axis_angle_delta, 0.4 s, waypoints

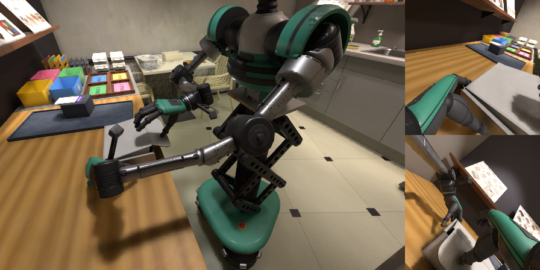R 463 25 951, 66 -9 -75, 74 21 63, 85, tips 14 -2 125, 21 97 126, 4 97 125, -12 98 122, -27 99 105. L 595 57 878, -42 -59 -69, -81 58 0, 96, tips 15 12 123, 23 -103 125, 4 -106 125, -13 -107 122, -28 -104 102. Base. Camera 545 564 1291, -37 -74 -57, -90 44 0

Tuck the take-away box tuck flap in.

right position: -1.3 -0.1 2.2; rotation: 0.02 0.67 -0.74 2.5; gripper: 4.7; thumb: 0.2 3.0 -0.1; index: 0.0 -1.6 0.1; middle: 0.0 -0.8 0.0; ring: 0.0 -0.5 0.0; little: 0.0 -0.6 0.3
left position: 0.0 0.0 0.0; rotation: 0.28 -0.37 -0.88 0.1; thumb: 0.0 0.0 0.0; index: -0.1 -0.3 -0.1; ring: 0.0 0.0 0.0; little: 0.0 0.1 0.0
base: 0.0 0.0 0.0
